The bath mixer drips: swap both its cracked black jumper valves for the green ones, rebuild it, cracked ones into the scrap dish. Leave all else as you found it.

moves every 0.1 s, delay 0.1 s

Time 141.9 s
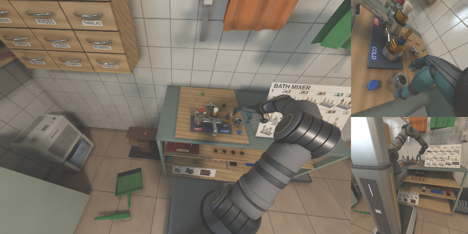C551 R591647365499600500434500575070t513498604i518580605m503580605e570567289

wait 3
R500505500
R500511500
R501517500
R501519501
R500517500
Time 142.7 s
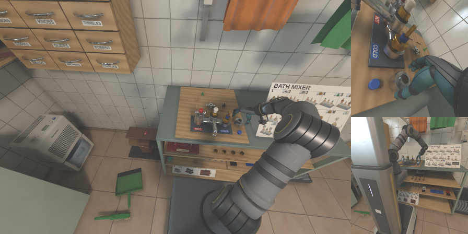C551 R591650365499600500434500576070t513498604i518580605m503580605e571568290

R500512500
R500506500
hold
hold
hold
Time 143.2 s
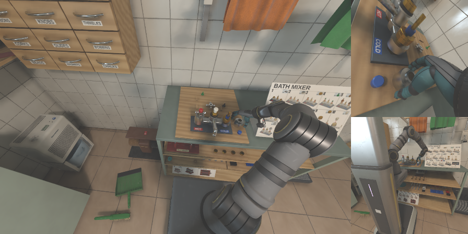C551 R591655365499600500434500576070t513498604i518580605m503580605e572570291

R500500500500499499500t500506500i500495500m501495500
Rt500511500i500489500m501489500
Rt500512500i500489500m500488500
Rt500503500i500499500m500499500
Rt500510500i500495500m500498500
Rt501521497i500487499m500494499
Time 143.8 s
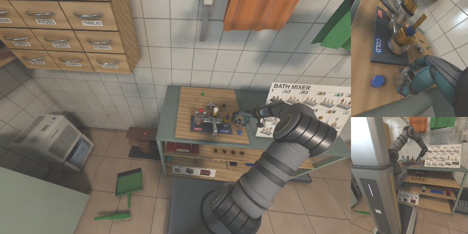C551 R591655365500600500434500575051t513508605i518572606m503571605e572570291

Rt502528494i500481497m500490498
hold
Rt502526494i499480497m500489498
R500498500t502524495i499482497m500490498
R500493500t501521496i499484498m500491499
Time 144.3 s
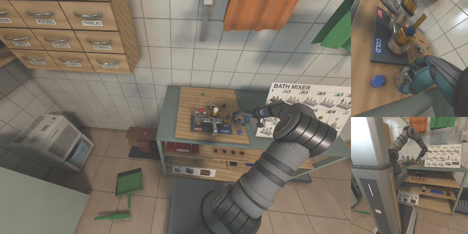C551 R591656365500600500434500575045t513512605i518569605m503569605e572570291

R499487500t501518497i499487498m501494499
R497476500t501514498i500490499m501495499
R495465500t500511498i500491499m500496499
R491453499t500510498i500492499
R487446498t500512498i499491499
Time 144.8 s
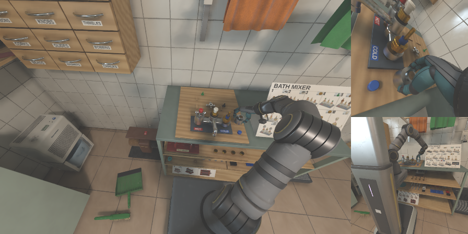C551 R590646365500600500434500575046t513510604i518569605m503569605e570567289

R482443497t501518498i499489499m500495500
R478443497500500501500t502520497i499488499m501494499
R475444497t502521497i500487499
R473448497t501519497
R472456496
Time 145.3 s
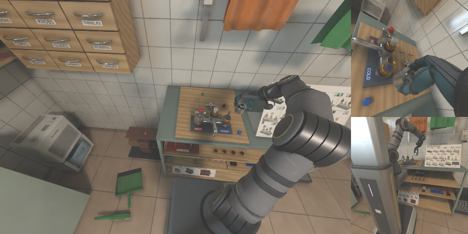C551 R581621364500600500434500575045t513511604i518569606m504569605e561558282

R472467496
R475485497t501517497i499488498m500494499
R480503498
R487524499
R494537499t501516498i499489499m500495499
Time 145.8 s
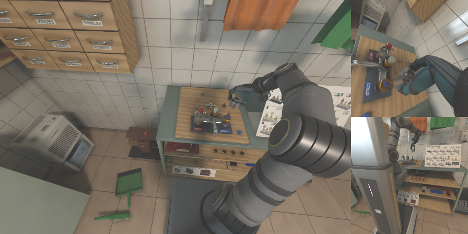C551 R570612362500600500434500575045t513511604i518569605m504569605e553554277

R498543500
R499540500
R500531500
R500521500
R500511500t502517498
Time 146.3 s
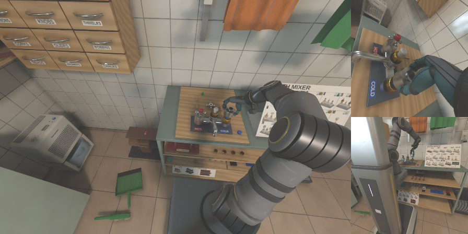C551 R568629362500600500434500575045t513511604i517569605m503569605e555555279

hold
hold
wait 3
Rt500517497
hold
hold
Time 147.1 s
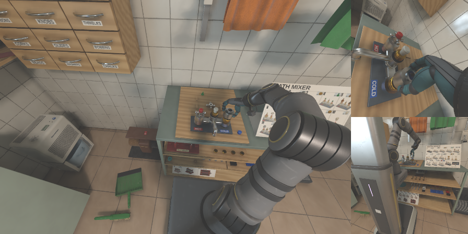C551 R568631362500600500434500575045t513511605i517569605m503569605e556556279

R501503500
R502506500
R502510499
R502511499
R501512499
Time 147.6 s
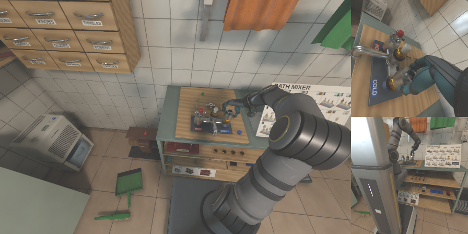C551 R569633362500600500434500575045t513511604i517569605m503569605e556556280

R501512500
R500511500
R500509500
R500507500
R500506500
